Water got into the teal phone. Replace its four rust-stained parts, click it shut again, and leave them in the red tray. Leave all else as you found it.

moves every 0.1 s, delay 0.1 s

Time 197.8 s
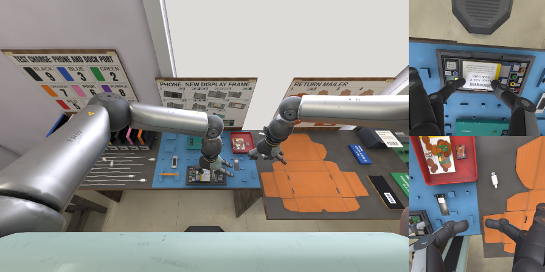C554 R562662334499600501600501500027t500477629i523602629m500521631r477603629e617553299 L503673323499600499400499500047t500535645i523398629m500471647r477397629e438572319 E500554

Lt500495500
Lt500495500
Lt500495500
Lt500495500
Lt500498500
Lt500495499i500501500m500509498r500501501
Lt500491498i500504503m500517495r500504503
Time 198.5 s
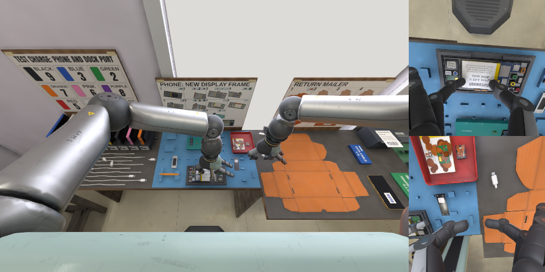C554 R562662334499600501600501500027t500477629i523602629m500521631r477603629e616553299 L504673323499600499400499500043t500532645i523398630m500472647r477398629e438572319 E500554

Lt500486497i500507506m500522493r500507506
Lt500486497i500507505m500517495r500507505
Lt500488498i500505504m500512497r500506505
Lt500491498i500504503m500508498r500506505
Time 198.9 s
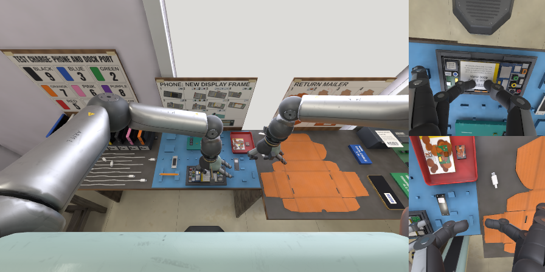C554 R562662334499600501600501500027t500477629i523602629m500521631r477603629e616553299 L504674322500600499400500500008t500519642i523409638m500493641r477405635e437572319 E500554

Lt500492499i500502501m500506499r500507504
Lt500505503i500488490m500490506r500491493
Lt500503504m500492507
Lt500502503m500494505
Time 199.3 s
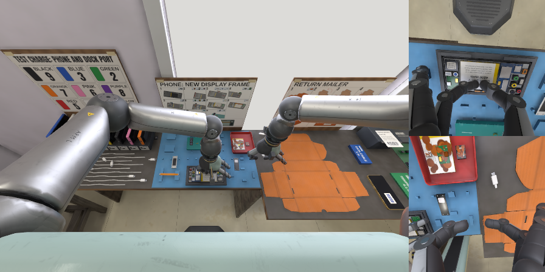C554 R562662334499600501600501500027t500477629i523602629m500521631r477603629e616553299 L504674323501600499400501500008t500517643i523403634m500491645r477401633e437572319 E500554

Lt500499502m500501502
Lt500497501m500504501
Lt500497501
Lt500496500m500505500
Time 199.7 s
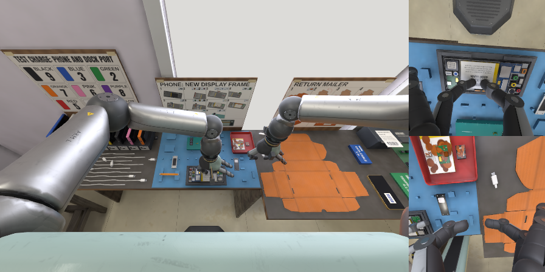C554 R562662334499600501600501500027t500477629i523602629m500521631r477603629e616553299 L504674323500600499400500500005t500515645i523398629m500492647r477399631e437572319 E500554

Lt500495500
Lt500495500
Lt500495500
Lt500495500
Lt500495500
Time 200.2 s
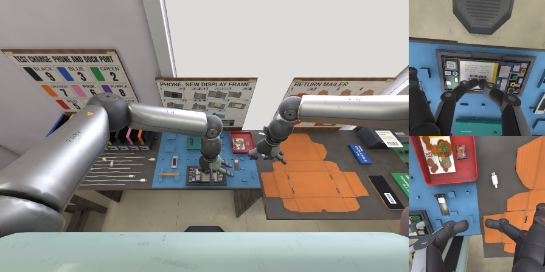C554 R562662334499600501600501500027t500477629i523602629m500521631r477603629e617553299 L504674323500600499400500500000t500510645i523398629m500495647r477399631e437572319 E500554

Lt500497498m500506497
Lt500492496i500505504m500514493r500501501
Lt500488494i500506505m500520489r500505504
Li500506505r500507506
Li500506505m500519490r500508506
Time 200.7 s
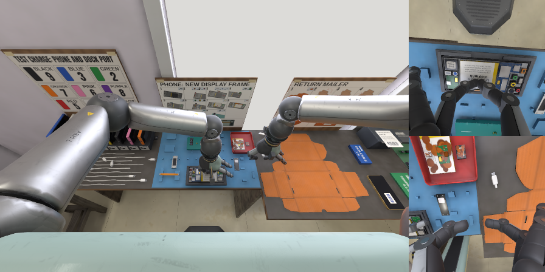C554 R562662334499600501600501500027t500477629i523602629m500521631r477603629e616553299 L504674323500600499400500500000t500509644i523403633m500497646r477403634e437572319 E500554

Li500506505r500506505
Li500506504m500518491r500505504
L499499498t500498498i500501500m500506496r500500499
L499497498t500516500i500494495m500484500r500494495
